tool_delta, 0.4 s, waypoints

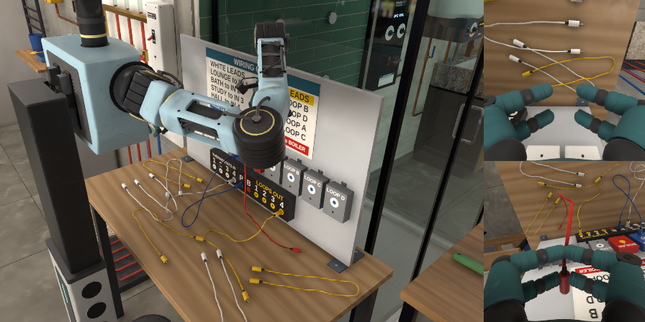R 75 411 943, 4 100 3, -48 -1 88, 0, tips 19 -5 108, 19 6 108, -19 11 107, -19 -11 107. L -334 681 1431, 3 100 2, -63 0 78, 24, tips 19 20 109, 19 -20 109, -19 -20 109, -19 20 109. Base. Camera 884, 0 49 87, 100 -1 0

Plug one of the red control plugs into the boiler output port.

R497498407499501483500t500513488i500481482m500483486r500517485 L500500500500500500501t500501500i500499500m500500500r500501500 B500500500
